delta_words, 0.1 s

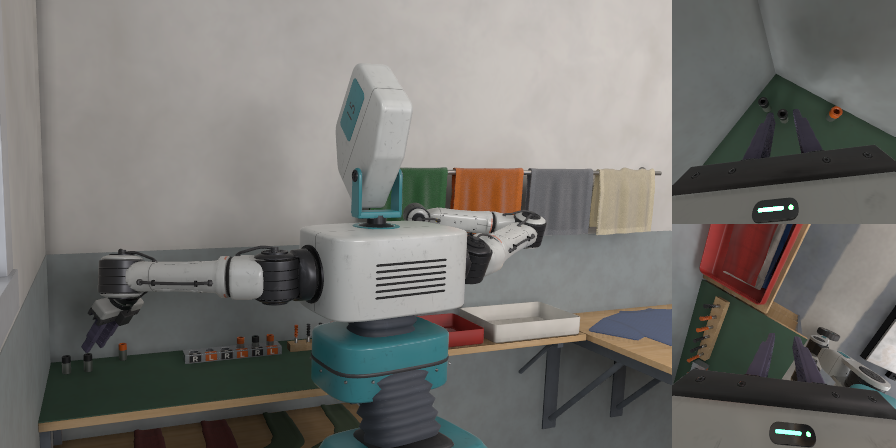R 202 438 1670, -5 99 13, 65 13 -75, 34. L -624 532 1580, -54 79 29, 47 0 88, 35. Base. Camera 609, 0 13 99, 100 -2 0

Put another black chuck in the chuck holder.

R right 0 L left 10 down 8 away 1 ccw 1
